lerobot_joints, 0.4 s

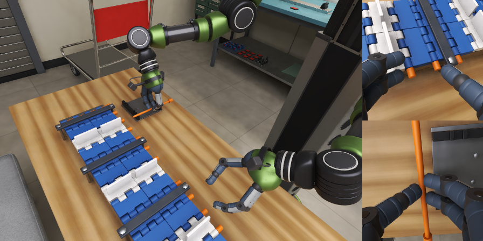R joints 5 18 67 37 -99 70, 547 -198 56, 0 0 -100, 28 -96 0, 1, tips 0 -9 145, 12 9 146, -12 9 146. L joints 21 -10 96 67 -78 36, 534 220 126, 74 -19 -64, -13 -98 14, 40, tips 0 29 146, 12 -28 146, -12 -28 147. Torso joints 813. Base. Camera 742 414 581, -34 -65 -68, -91 40 7
{"right_j1.pos": 5.2, "right_j2.pos": 17.5, "right_j3.pos": 67.2, "right_j4.pos": 37.2, "right_j5.pos": -99.3, "right_j6.pos": 69.9, "right_grip.pos": 1, "right_thumb_x.pos": 0.0, "right_thumb_y.pos": -9.2, "right_thumb_z.pos": 144.6, "right_index_x.pos": 11.5, "right_index_y.pos": 9.0, "right_index_z.pos": 146.2, "right_middle_x.pos": -11.5, "right_middle_y.pos": 8.9, "right_middle_z.pos": 146.4, "left_j1.pos": 20.7, "left_j2.pos": -9.5, "left_j3.pos": 95.8, "left_j4.pos": 66.7, "left_j5.pos": -77.9, "left_j6.pos": 35.5, "left_grip.pos": 32, "left_thumb_x.pos": 0.0, "left_thumb_y.pos": 29.5, "left_thumb_z.pos": 145.8, "left_index_x.pos": 11.5, "left_index_y.pos": -27.8, "left_index_z.pos": 146.4, "left_middle_x.pos": -11.5, "left_middle_y.pos": -27.9, "left_middle_z.pos": 146.6, "t1.pos": 813.3, "forward.pos": 0.0, "left.pos": 0.0, "turn_left.pos": 0.0}

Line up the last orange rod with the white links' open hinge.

{"right_j1.pos": -8.7, "right_j2.pos": 13.7, "right_j3.pos": 74.2, "right_j4.pos": 39.6, "right_j5.pos": -93.0, "right_j6.pos": 82.7, "right_grip.pos": 0, "right_thumb_x.pos": 0.0, "right_thumb_y.pos": 8.4, "right_thumb_z.pos": 135.7, "right_index_x.pos": 11.5, "right_index_y.pos": -6.1, "right_index_z.pos": 139.2, "right_middle_x.pos": -11.5, "right_middle_y.pos": -5.1, "right_middle_z.pos": 140.3, "left_j1.pos": 25.1, "left_j2.pos": -4.5, "left_j3.pos": 88.5, "left_j4.pos": 73.0, "left_j5.pos": -89.1, "left_j6.pos": 34.5, "left_grip.pos": 32, "left_thumb_x.pos": 0.0, "left_thumb_y.pos": 29.4, "left_thumb_z.pos": 145.9, "left_index_x.pos": 11.5, "left_index_y.pos": -27.4, "left_index_z.pos": 146.2, "left_middle_x.pos": -11.5, "left_middle_y.pos": -28.0, "left_middle_z.pos": 146.6, "t1.pos": 813.3, "forward.pos": 0.0, "left.pos": 0.0, "turn_left.pos": 0.0}
